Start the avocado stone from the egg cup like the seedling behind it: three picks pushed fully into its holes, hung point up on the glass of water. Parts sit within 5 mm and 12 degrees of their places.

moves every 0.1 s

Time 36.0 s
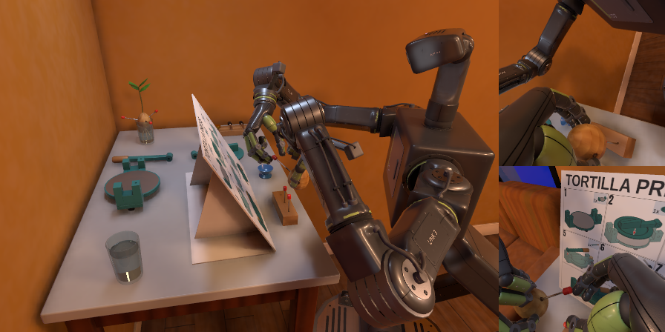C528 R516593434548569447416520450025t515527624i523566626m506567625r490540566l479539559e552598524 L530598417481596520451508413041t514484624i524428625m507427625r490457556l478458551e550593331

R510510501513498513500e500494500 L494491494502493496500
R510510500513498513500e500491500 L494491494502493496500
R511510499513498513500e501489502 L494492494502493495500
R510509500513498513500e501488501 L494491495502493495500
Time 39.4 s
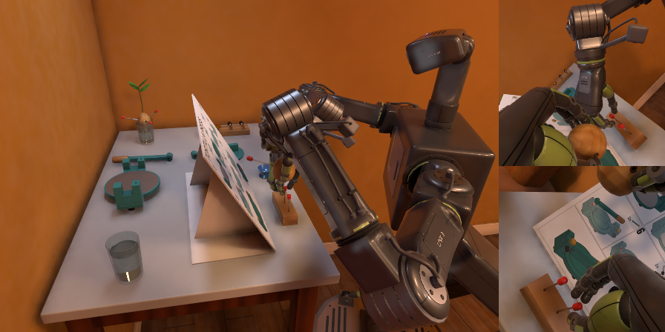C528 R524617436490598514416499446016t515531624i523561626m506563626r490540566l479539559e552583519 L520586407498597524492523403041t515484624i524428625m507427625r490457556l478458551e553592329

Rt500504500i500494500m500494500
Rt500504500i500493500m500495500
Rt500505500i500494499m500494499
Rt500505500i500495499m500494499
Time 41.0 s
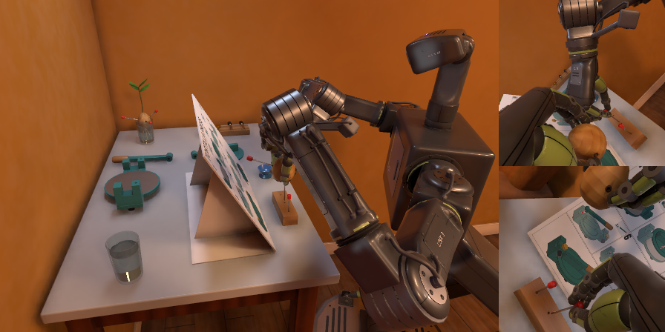C528 R524610436490599514416499446000t515538624i524551625m507555625r490540559l479540554e553579519 L520586407498597524492523403041t515484624i524428625m507427625r490457556l478458551e553592329

R501488501
R501493500r500501498l500501498
hold
hold
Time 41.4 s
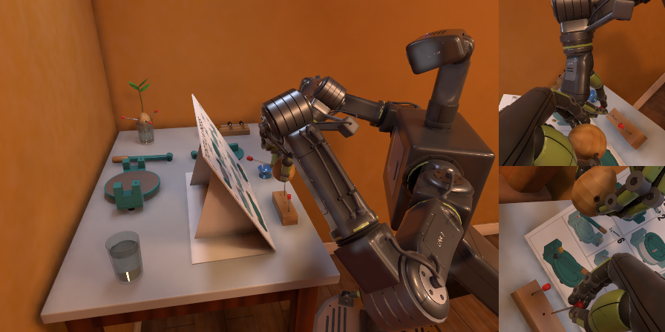C528 R524607436490598514416499446000t515538624i524551625m507555625r490541556l478541551e553578518 L520586407498597524492523403041t515484624i524428625m507427625r490457556l478458551e553592329

Rr499501499l500501499
R502498501
R502494501499500500500 L501498501500499499500
R502489502496500501500
R504485502492499503500 L499497501500497499500
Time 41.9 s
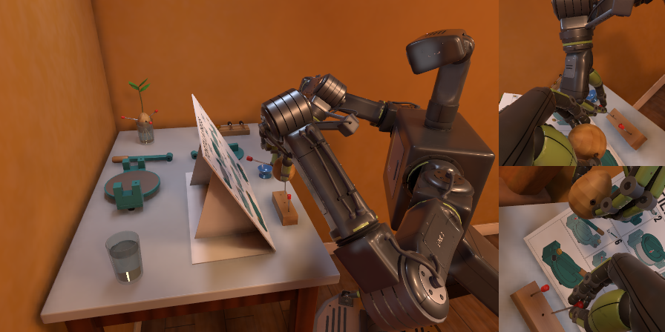C528 R525605436490599512416498446000t515538624i524551625m507555625r490542556l478542551e553578519 L520586407499597524493523403041t515484624i524428625m507427625r490457556l478458551e553592329

R505482503488498505500 L498496502501496498500
R505480503485498506500 L497495503501495497500
R505480503483498507500 L497495503501494497500
R504480503482498507500 L497495503500493496500
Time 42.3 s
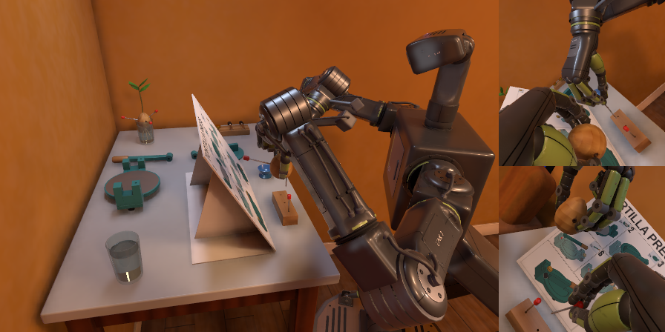C528 R526597436481598491419479445000t515538624i524551625m507555625r490542556l478542551e555581527 L518585408501597525501525403041t515484624i524428625m507427625r490457556l478458551e552591329

R503480503482499507500 L497495502500493496500
R502480504482499507500 L496495502501494496500
R501480503482498508500 L496495502501494497500
R500480503482498508500 L496495503500494497500
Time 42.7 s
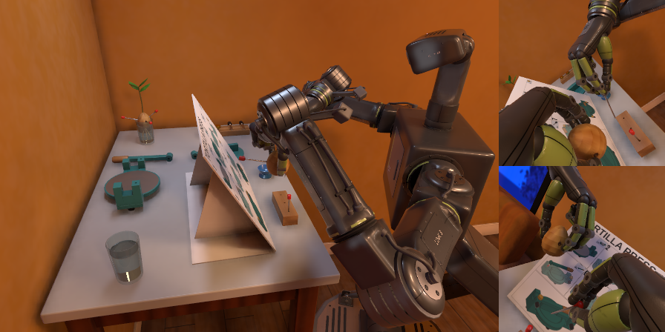C528 R526588436471589465424457452000t515538624i524551625m507555625r490542556l478542551e558589536 L516583408504596526512525404041t515484624i524428625m507427625r490457556l478458551e551591330

R500479503482498508500 L497495503500494496500
R499479503483498508500 L497495502500494496500
R498479502483499508500 L497495502500494497500
R497478501482499508500 L497495502500494496500
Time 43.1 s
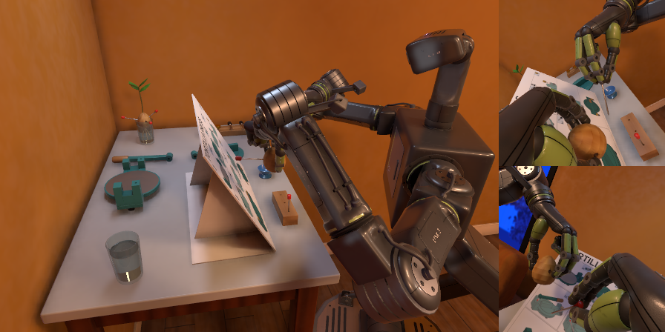C528 R525579436463573443431437464000t515538624i524551625m507555625r490542556l478542551e560598540 L514582409507596526522524405041t515484624i524428625m507427625r490457556l478458551e550590331

R495478501483499508500 L497495503500494496500
R494481500485499507500e499526495 L497496503500494497500
R494484498486499506500 L497496502500495498500
R495490495490500505500 L499497501500497498500
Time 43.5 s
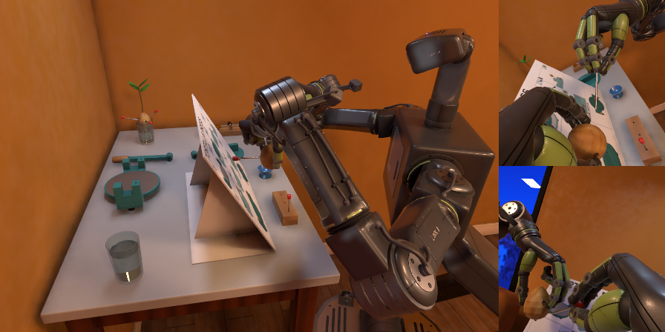C528 R522570435458554427439424479000t515538624i524551625m507555625r490542556l478542551e560608538 L512581410510596527531523408041t515484624i524428625m507427625r490457556l478458551e550589332

R496494494494500503500 L500497501500498499500
R498497496
R501499499499500501500
L502499501500500500500
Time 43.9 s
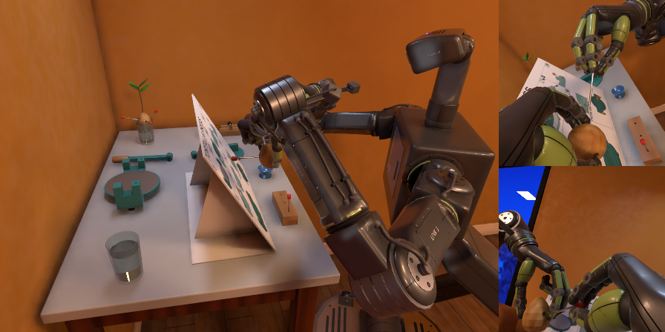C528 R521568432456549424442421483000t515538624i524551625m507555625r490542556l478542551e559611536 L512580410511596527533523408041t515484624i524428625m507427625r490457556l478458551e549589332

hold
hold
R502499498
R503500495
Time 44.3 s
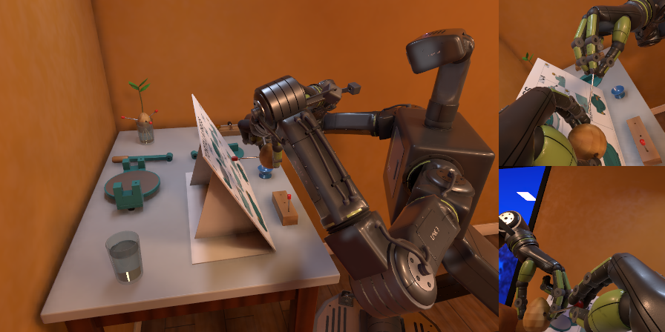C528 R521568432456548424442421483000t515538624i524551625m507555625r490542556l478542551e559611535 L512580410511596527533523408041t515484624i524428625m507427625r490457556l478458551e549589332

R503500495
R502500495
R501501496
R500501497t500508497i499497499m499495497r500501500
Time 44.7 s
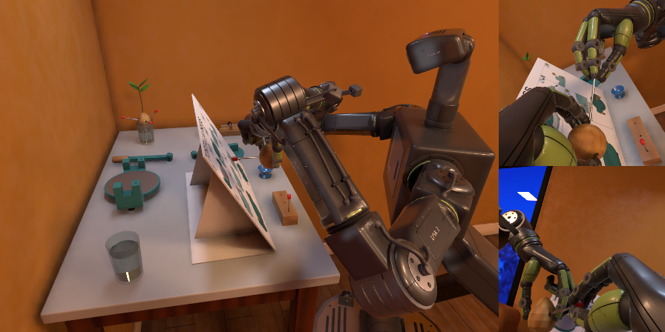C528 R521569429456549424442421483000t515538624i524551625m507555625r490542556l478542551e558611533 L512580410511596527533523408041t515484624i524428625m507427625r490457556l478458551e549589332

R499501498
R499501498
R499501498
R500501497
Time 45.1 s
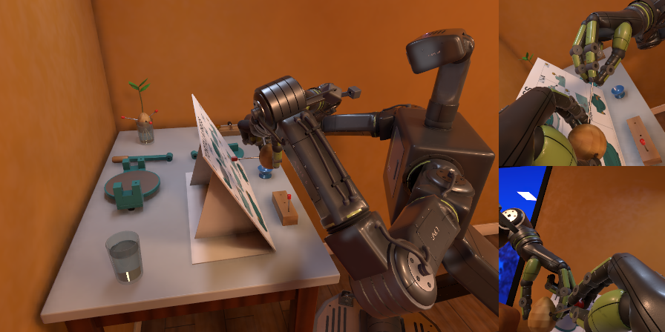C528 R520570428456548424442420483000t515538624i524552625m506554625r490543556l478542551e557612532 L512580410511596527533522408041t515484624i524428625m506427625r490457556l478458551e549589332

hold
hold
hold
R502499501
R502498503
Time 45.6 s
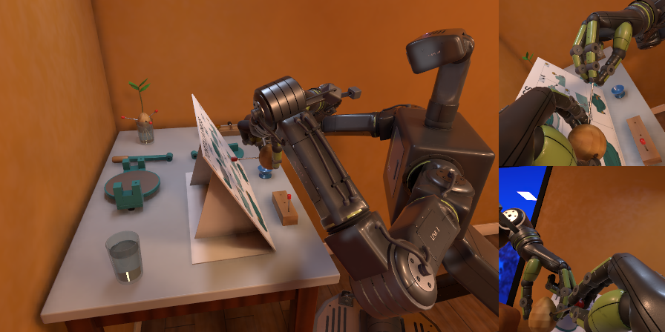C528 R520570428456548424442421483000t515538624i524552625m506554625r490543556l478542551e557612532 L512580410511596527533522408041t515484624i524428625m506428625r490457556l478458551e550589332

R503497504
R504496503
hold
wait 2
R502499501
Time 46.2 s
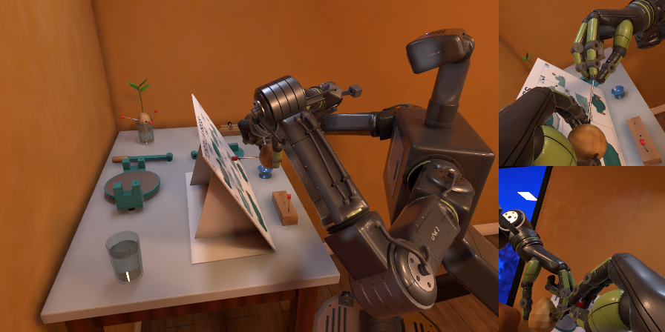C528 R521569429456548424442421483000t515538624i524552626m506554625r490543556l478542551e557611533 L512580410511596527533523408041t515484624i524428625m506427625r490457556l478458551e549589332

R503499501
R503499500
hold
R501500499
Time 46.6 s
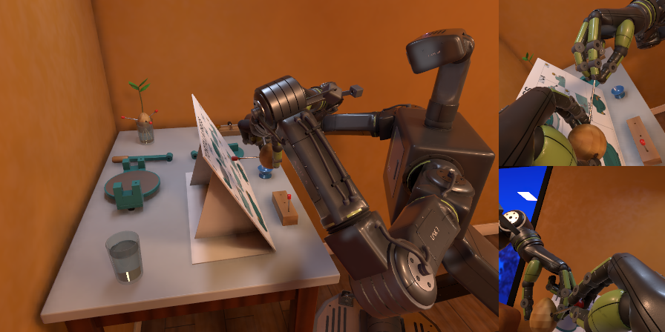C528 R521569429456548424442421483000t515538624i524552625m506554625r490543556l478542551e557611532 L512580410511596527533523408041t515484624i524428625m506427625r490457556l478458551e549589332

R500501498
R500501497t500507498i499495498
R500501497
hold
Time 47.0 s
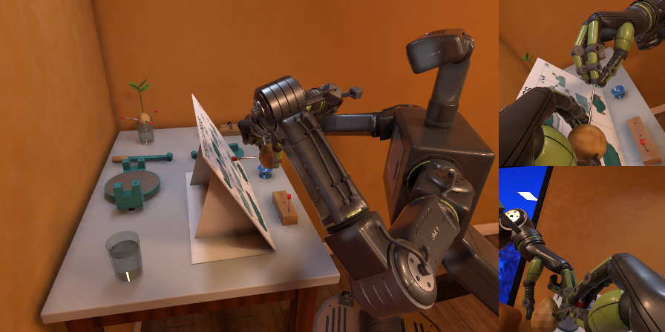C528 R521570428456548424442421483000t515538624i524551625m506554625r490543556l478542551e557612531 L512580410511596527533523408041t515484624i524428625m506427625r490457556l478458551e549589332

hold
Ri499498499
hold
hold
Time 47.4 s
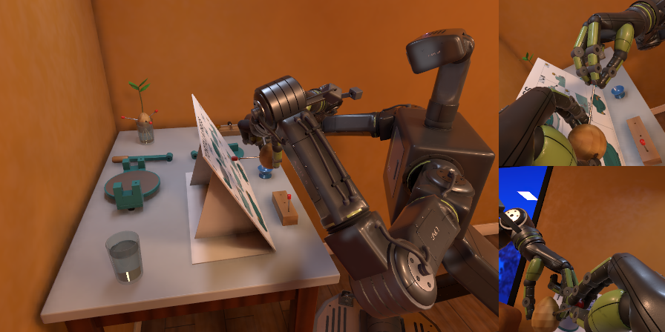C528 R521570427456548424442421483000t515538624i524550625m506554625r490543556l478542551e557612531 L512580410511596527533523408041t515484624i524428625m506427625r490457556l478458551e549589332

R501500499
R500501497
R500502496
R500502496
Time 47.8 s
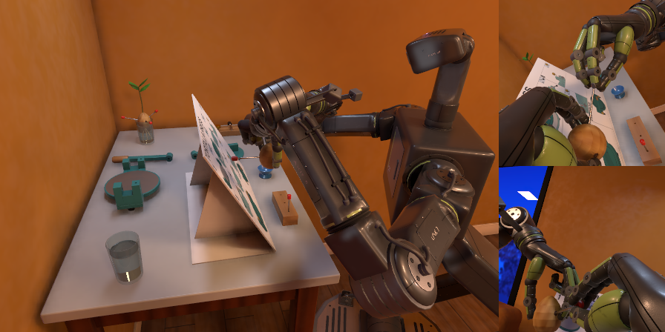C528 R520571426456548424442421483000t515538624i524551625m506554625r490543556l478542551e556613530 L512580410511596527533523408041t515484624i524428625m506427625r490457556l478458551e549589332

R500502496
R500502496
hold
hold
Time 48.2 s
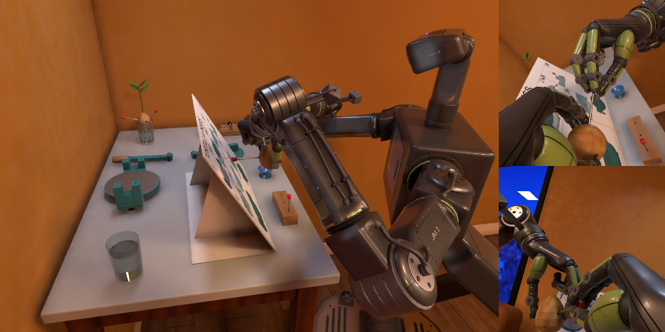C528 R520572424456548424442420483000t515538624i524551625m506554624r490543556l478542551e556613529 L512580410511596527533522408041t515484624i524429625m506428625r490457556l478458551e549589332

hold
Rt500504499i499498500m500498499
Rt500501500i500499500m500499500
Rt500498500i500502500m500502500
Rt500496500i500505500m500504500
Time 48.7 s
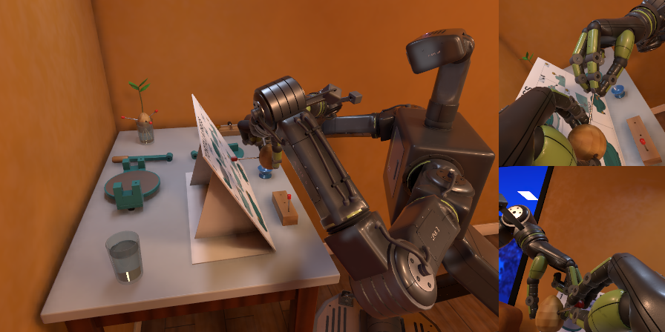C528 R520572424456548424442420483002t515537624i524551625m506556625r490543556l478542551e556613529 L512580410511596527533522408041t515484624i524428625m506428625r490457556l478458551e549589332

Rt500489500i501517501m500511500r500499502l500499501
Rt500488500i502516500m500513500r500497503l501498505
R501499501t500493500i500511500m500508501r500498506l500499504
Rt500498500i499503499m501502500r500499504l501498504
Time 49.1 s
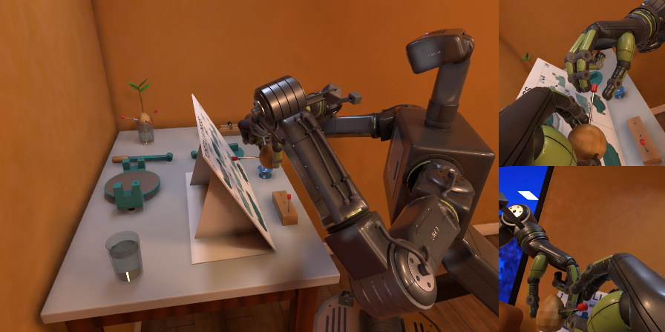C528 R520572424456548424442421483026t514526624i525567625m506568625r490540560l478540555e556614528 L512580410511596527533523408041t515484624i524428625m506427625r490457556l478458551e549589332

Ri498500500m501499500l501499504
Ri499499500r500500502l501499504
R502497503r500500502l500501503
R504495507r500500502l500500502
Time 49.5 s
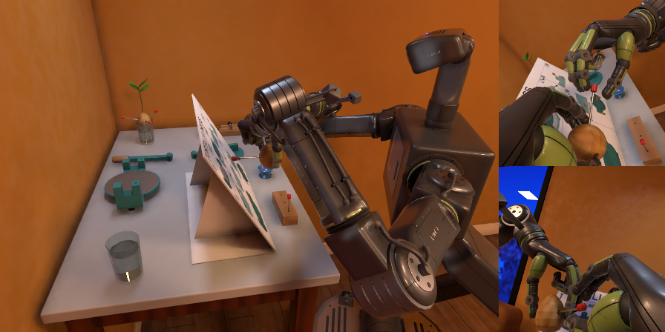C528 R520572425456548424442421483025t515527624i524566625m507567625r490541563l478539559e556613529 L512580410511596527533523408041t515484624i524428625m506427625r490457556l478458551e549589332

R507495511501500499500r500500502 L501497502
R509499512504500498500r500500502 L500496503499499499500
R509507509509500498500r500500502 L498494504499497499500
R509516503513499496500 L496492505498496499500
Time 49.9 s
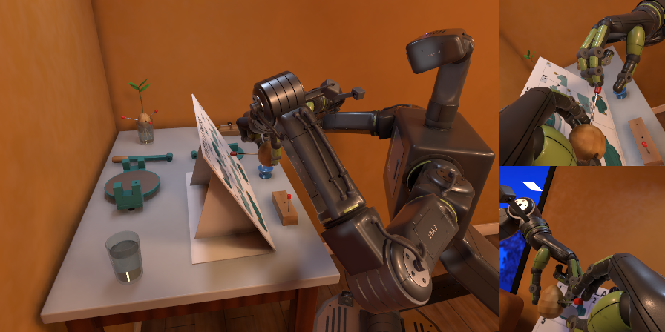C528 R523574429458556429439424476025t515527624i524566625m507567625r490540565l478539560e557609534 L511579411511596527536521409041t515484624i524428625m507428625r490457556l478458551e548588333

R507522498516499494500 L496489506498496499500
R506524495517499494500m500500501 L495489507497496499500e493490508
R506523495517499494500 L495489507497495499500e494488508
R505522494517499494500 L496489507497495499500t502487498i499507498m500506499
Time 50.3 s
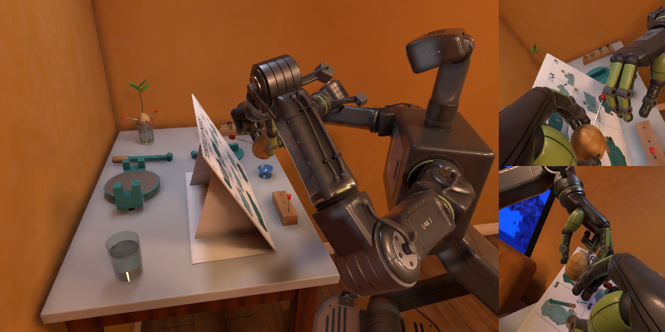C528 R525584428464574443434436460025t515527624i524566625m507567626r490540566l478539560e557600534 L509575413511596524541517411040t515483624i524429625m507427625r490457556l478458551e545584336

R505522494518499494500 L496489507497496499500
R504521495518499494500 L495489507498496499500
R503519495517499494500 L495489507498495499500
R502517496517500495500 L495489507497495499500
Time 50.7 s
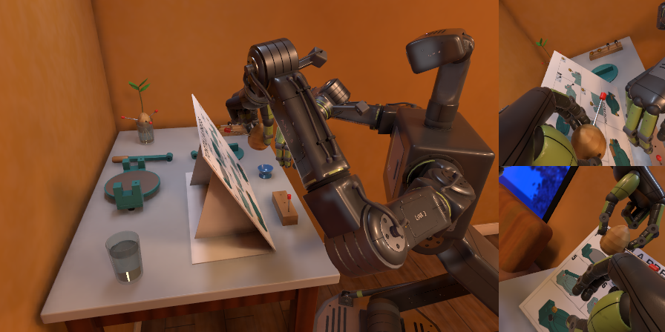C528 R526594426472589464429455445025t515527624i524566625m507567626r490540566l478539560e555591529 L506571416512597521548513413040t516483624i524429625m507428625r490457556l478458551e542580341

R502516497517499495500e495484481 L495489507497495499500
R502516497518499494500 L496488507497495499500
R501515497517499494500 L496489507497496500500
R500514498517499494500 L495489507497496500500t500486498i499506499
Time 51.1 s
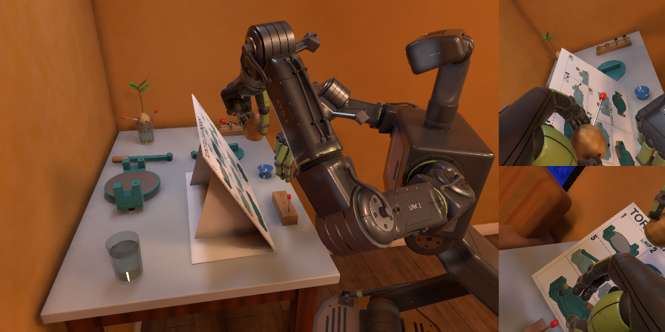C528 R526603426481598492427480435025t515527624i524566625m507567626r490540566l478539560e553584521 L503566418512598517554508416040t516483624i524429625m507428625r490457556l478458551e539575346

R500513499516500494500 L495490507497496499500
R500511500514500495500 L496490506498496499500
R500509501511499497500 L498492505498497500500
R500507501507499498500e500493491 L500495504499498500500
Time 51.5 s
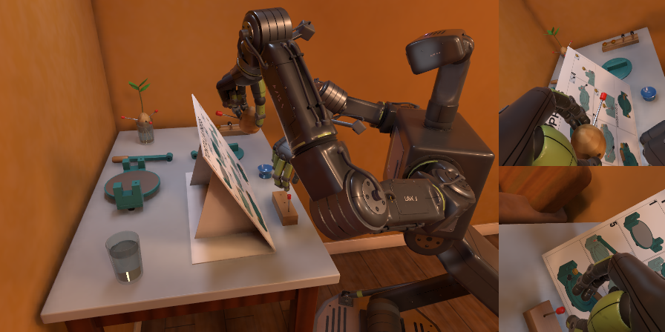C528 R526608426488599511426498432025t515527624i524566625m507567626r490540566l478539560e552579514 L501563420512598515558505419040t516483624i524429625m507428625r490457556l478458551e537571350

R501504501504500499500e501492496 L500497502
hold
R501500500
hold
